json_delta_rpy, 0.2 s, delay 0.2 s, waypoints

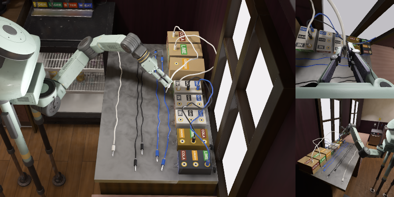R 813 15 258, 69 -27 -67, -2 -94 35, 15. Base. Camera 693 -1164 1433, 2 67 -74, 100 0 3

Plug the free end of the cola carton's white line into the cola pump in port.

{"arm": {"position": {"x": 20.0, "y": 20.0, "z": -80.0}, "rotation": {"roll": 12.2, "pitch": -10.3, "yaw": 4.4}, "grip": 0.00}, "base": {"forward": 0.1, "left": 0.1, "turn_left": 0.0}}
